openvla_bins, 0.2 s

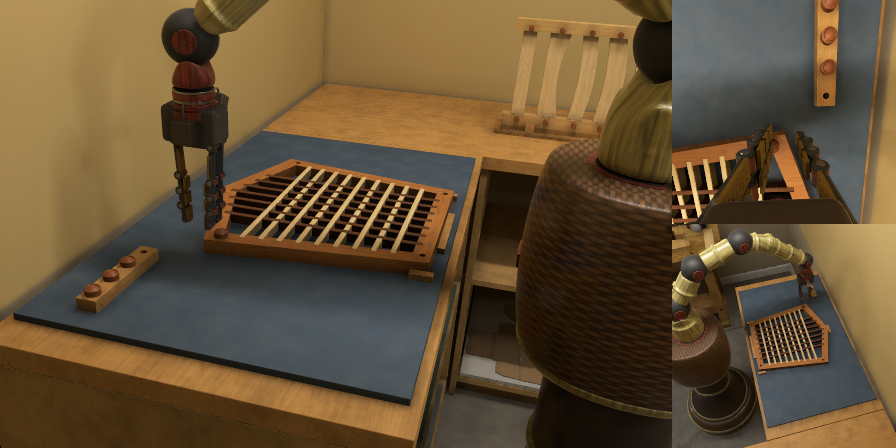R -222 -21 1068, -4 90 43, -96 -15 23, 33. Base. Camera 537, 4 -90 -42

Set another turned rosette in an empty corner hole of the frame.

98 137 107 128 128 128 64 128 128 128
